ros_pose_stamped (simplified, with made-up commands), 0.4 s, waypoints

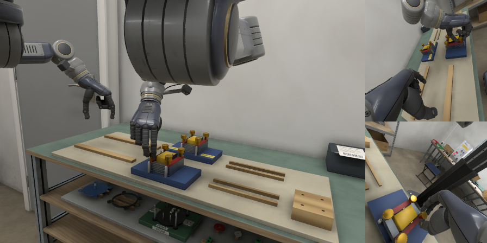R 363 27 91, -1 0 -100, -91 -42 1, 16, tips 15 29 124, 24 60 126, 6 59 125, -10 40 66, -21 39 59. L 435 299 145, 0 -1 -100, -64 77 0, 46, tips 15 -5 125, 15 -88 126, 7 -43 74, -10 -40 66, -22 -39 60. Base. Camera -157 -336 329, 86 45 -23, 47 -88 4
right_pose: {position: {x: 0.3631, y: 0.0267, z: 0.0911}, orientation: {x: 0.841, y: -0.541, z: -0.003, w: 0.002}}
right_gripper: {position: 0.0157}
right_thumb: {thumb_x: 0.0153, thumb_y: 0.0288, thumb_z: 0.1244}
right_index: {index_x: 0.0236, index_y: 0.0597, index_z: 0.1257}
right_middle: {middle_x: 0.0060, middle_y: 0.0592, middle_z: 0.1253}
right_ring: {ring_x: -0.0095, ring_y: 0.0400, ring_z: 0.0659}
right_little: {little_x: -0.0211, little_y: 0.0394, little_z: 0.0592}
left_pose: {position: {x: 0.4351, y: 0.2989, z: 0.1447}, orientation: {x: 0.342, y: -0.940, z: 0.002, w: 0.002}}
left_gripper: {position: 0.0456}
left_thumb: {thumb_x: 0.0151, thumb_y: -0.0052, thumb_z: 0.1247}
left_index: {index_x: 0.0153, index_y: -0.0882, index_z: 0.1256}
left_middle: {middle_x: 0.0065, middle_y: -0.0434, middle_z: 0.0744}
left_ring: {ring_x: -0.0097, ring_y: -0.0399, ring_z: 0.0664}
left_little: {little_x: -0.0215, little_y: -0.0387, little_z: 0.0599}
base: {forward: 0.0000, left: 0.0000, turn_left: 0.000}

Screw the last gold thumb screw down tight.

right_pose: {position: {x: 0.3639, y: 0.0268, z: 0.0903}, orientation: {x: 0.822, y: -0.569, z: 0.000, w: 0.001}}
right_gripper: {position: 0.0000}
right_thumb: {thumb_x: 0.0172, thumb_y: 0.0516, thumb_z: 0.1164}
right_index: {index_x: 0.0216, index_y: 0.0483, index_z: 0.1212}
right_middle: {middle_x: 0.0060, middle_y: 0.0491, middle_z: 0.1199}
right_ring: {ring_x: -0.0103, ring_y: 0.0399, ring_z: 0.0629}
right_little: {little_x: -0.0212, little_y: 0.0395, little_z: 0.0562}
left_pose: {position: {x: 0.4353, y: 0.2995, z: 0.1443}, orientation: {x: 0.342, y: -0.940, z: 0.003, w: 0.003}}
left_gripper: {position: 0.0453}
left_thumb: {thumb_x: 0.0150, thumb_y: -0.0052, thumb_z: 0.1247}
left_index: {index_x: 0.0153, index_y: -0.0884, index_z: 0.1256}
left_middle: {middle_x: 0.0065, middle_y: -0.0435, middle_z: 0.0739}
left_ring: {ring_x: -0.0098, ring_y: -0.0404, ring_z: 0.0656}
left_little: {little_x: -0.0214, little_y: -0.0387, little_z: 0.0599}
base: {forward: 0.0001, left: 0.0000, turn_left: 0.000}
